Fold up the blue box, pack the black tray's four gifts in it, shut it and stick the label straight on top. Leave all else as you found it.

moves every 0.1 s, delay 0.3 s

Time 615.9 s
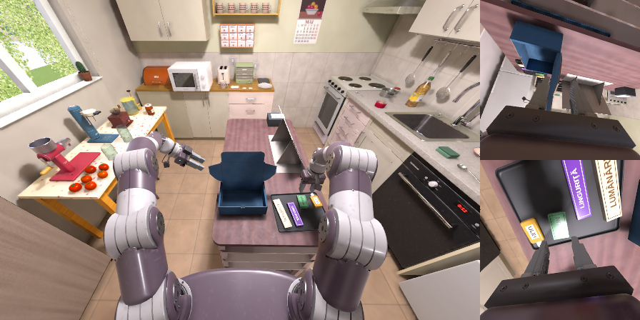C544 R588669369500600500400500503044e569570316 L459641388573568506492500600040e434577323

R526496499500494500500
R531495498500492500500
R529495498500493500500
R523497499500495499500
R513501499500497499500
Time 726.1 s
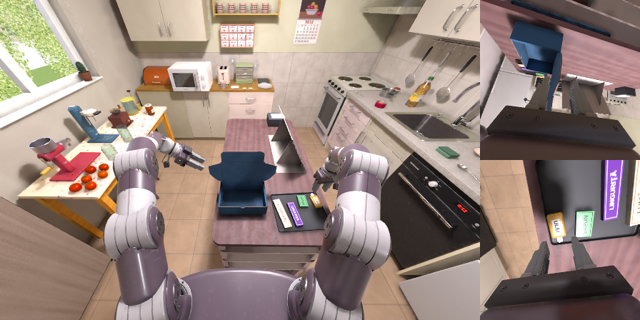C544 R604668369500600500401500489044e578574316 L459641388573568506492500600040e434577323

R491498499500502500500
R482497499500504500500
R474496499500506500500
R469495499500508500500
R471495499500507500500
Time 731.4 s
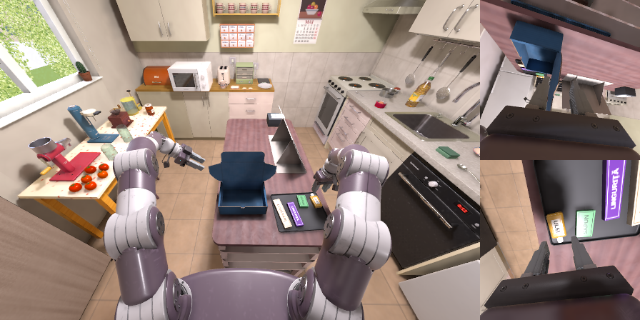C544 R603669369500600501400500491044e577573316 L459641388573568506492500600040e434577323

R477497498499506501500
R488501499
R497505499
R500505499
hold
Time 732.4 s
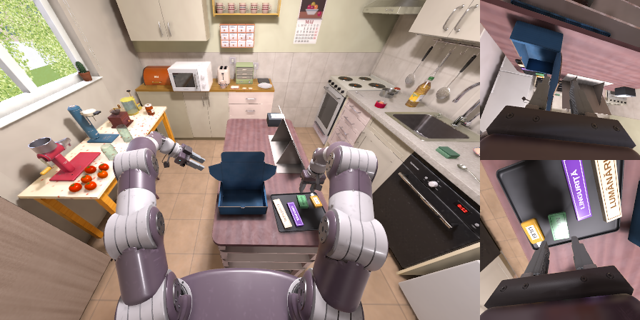C544 R588669369500600500400500503044e569570316 L459641388573568506492500600040e434577323

R530495499500493500500
R529495499501493500500
R523497499501494499500
R512502499500497499500
R503505499
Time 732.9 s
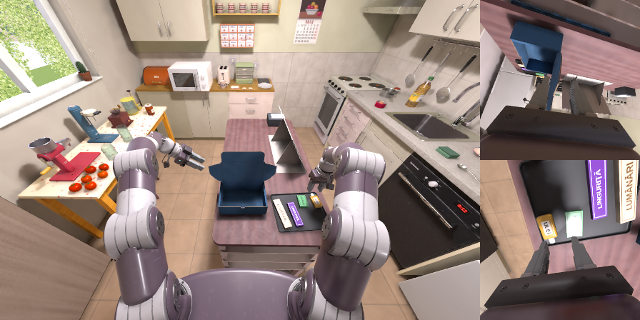C544 R599667369499600499400499493044e574572316 L459641388573568506492500600040e434577323

hold
R499501499
hold
hold
R492498499500502500500
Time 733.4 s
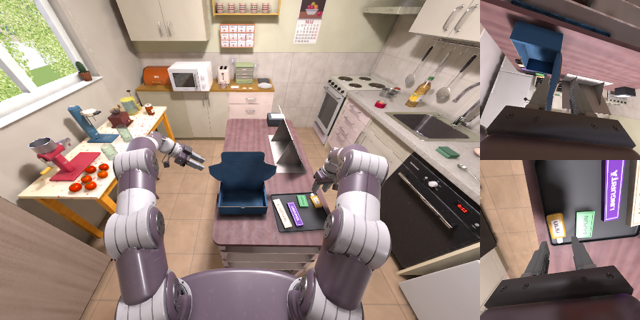C544 R604669368500600500401500489044e578574316 L459641388573568506492500600040e434577323

R483497499500504500500
R474496499500506500500
R469495499500508500500
R471495499500507500500
R477497499500505501500
R487501499500503501500
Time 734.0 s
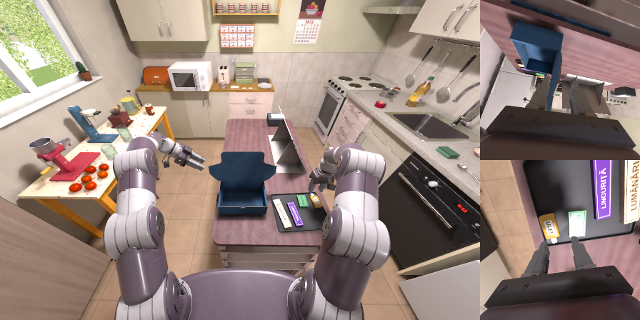C544 R597668369500600500400500495044e574572316 L459641388573568506492500600040e434577323

R496506499
hold
hold
R500499499
hold
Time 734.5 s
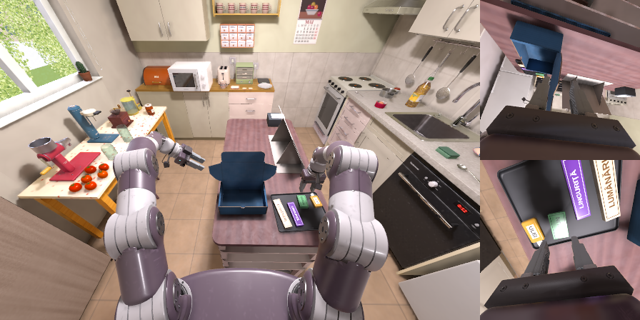C544 R588668369500600500400500503044e569570316 L459641388573568506492500600040e434577323

R501499499
R508498499500498500500
R517497499501496500500
R526496499501494499500
R531496498501492499500
R529496498501493499500
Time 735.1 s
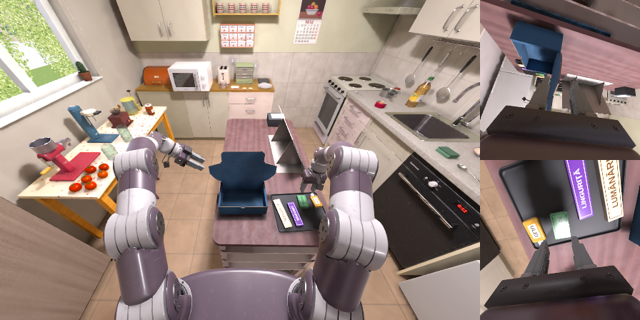C544 R590668369500600500400500501044e570570316 L459641388573568506492500600040e434577323

R523497499501495500500
R513501500501497500500
R504506499
R500504499500500499500
hold
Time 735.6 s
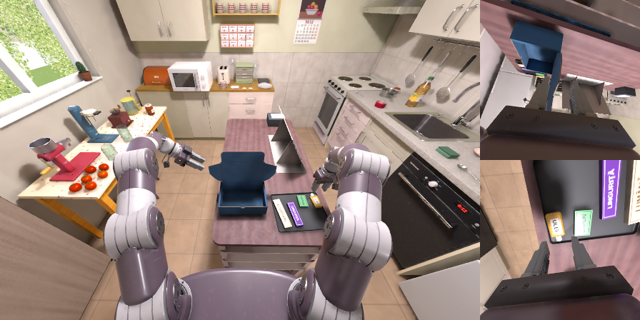C544 R604667369500600501401500490044e577572315 L459641388573568506492500600040e434577323

hold
hold
R492498499500502500500
R482497499500504500500
R473495499499506500500
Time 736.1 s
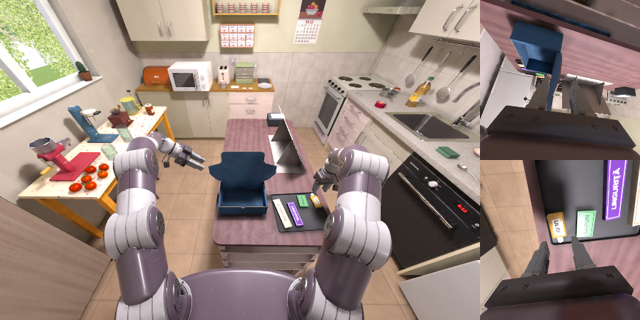C544 R604669369501600501401501489044e578573315 L459641388573568506492500600040e434577323

R468495498499508501500
R470495498499507501500
R477497498499505501500
R488502499
R496506499
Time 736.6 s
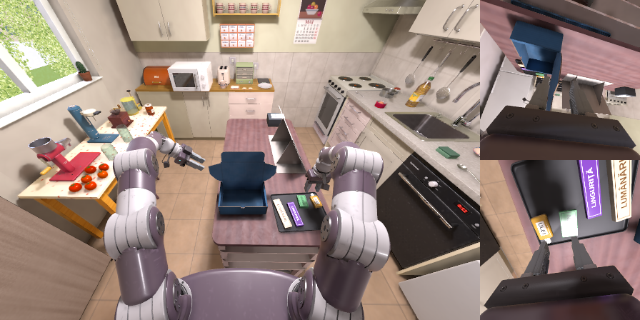C544 R592667369500600500400500499044e572570315 L459641388573568506492500600040e434577323

hold
hold
hold
R508498499500499500500
R517497499500496500500
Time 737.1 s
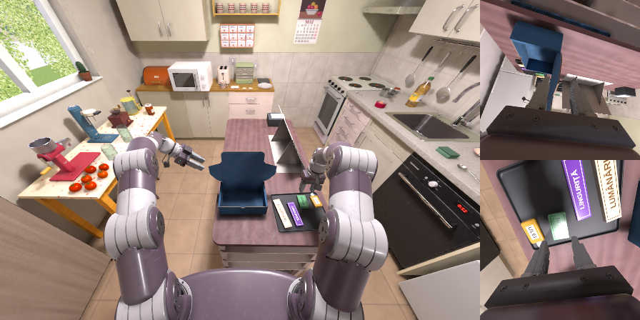C544 R588669369500600500400500502044e569570316 L459641388573568506492500600040e434577323

R526496499500494500500
R531496499500493500500
R529496499501493500500
R523497499501494500500
R512502498500497499500
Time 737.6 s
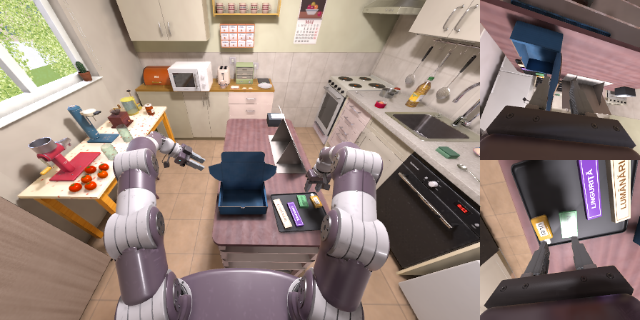C544 R596668369500600499400500496044e573571316 L459641388573568506492500600040e434577323

R503505499
R499504499
hold
hold
hold
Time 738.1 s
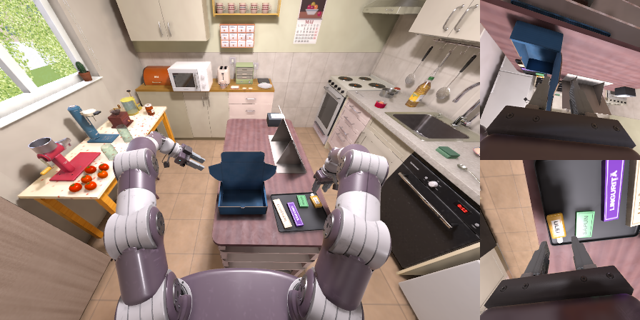C544 R604669368500600500401500489044e578574316 L459641388573568506492500600040e434577323

R492498499500502500500
R483497499500504500500
R474496499500506500500
R469495499500508500500
R471495500500507500500
R477496499500505501500
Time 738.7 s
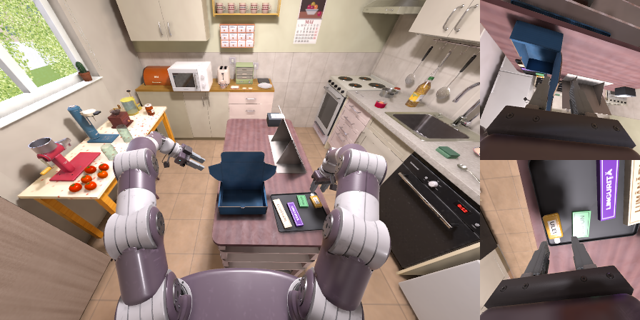C544 R600669369500600500400500492044e575573316 L459641388573568506492500600040e434577323

R488501499500503501500
R496506499
R500505499
hold
hold
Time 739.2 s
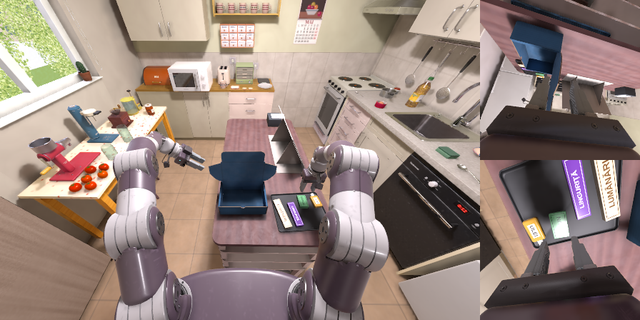C544 R588667369500600500400500503044e569569315 L459641388573568506492500600040e435577323

hold
R508498499500498500500
R517497500501496500500
R526496499501494499500
R531495499501492499500
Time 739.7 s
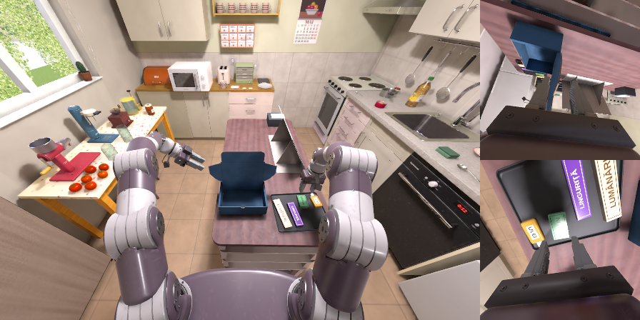C544 R588669369500600500400500502044e569570316 L459641388573568506492500600040e434577323

R529495499501492499500
R523497499501494500500
R512501499
R503505499
R500504499500500499500
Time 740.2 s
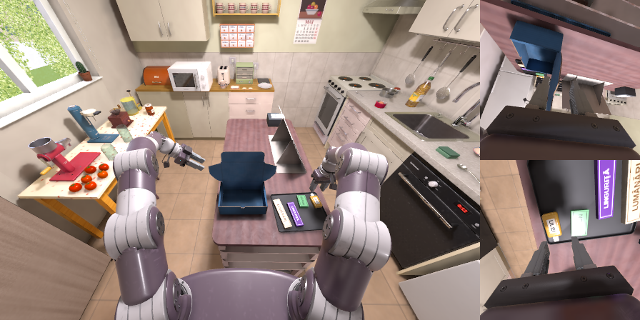C544 R602667369500600501400501490044e575572315 L459641388573568506492500600040e434577323

hold
hold
hold
R492498499500502500500
R483497499500504500500
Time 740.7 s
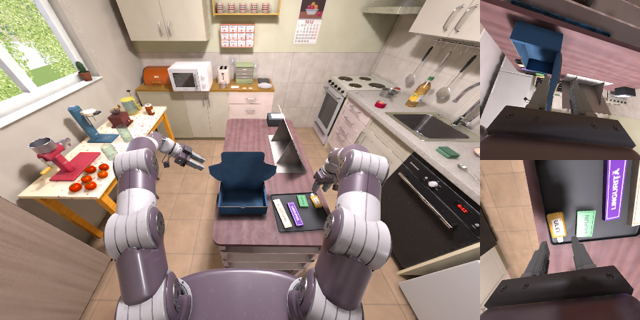C544 R604669369501600501401501489044e578573315 L459641388573568506492500600040e434577323

R473496499500506500500
R468495498499508501500
R471495498499508501500
R477497498499506501500
R487502499
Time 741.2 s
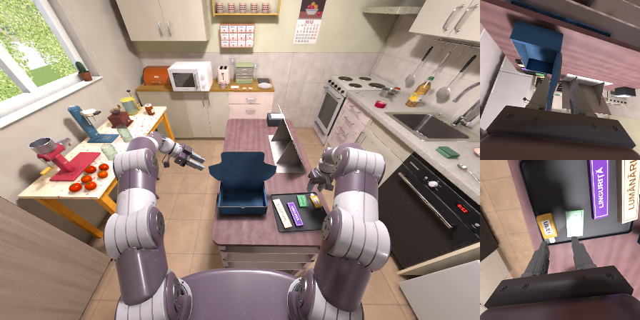C544 R596668369501600501400501496044e574571315 L459641388573568506492500600040e434577323

R496506499
hold
hold
hold
R500499499
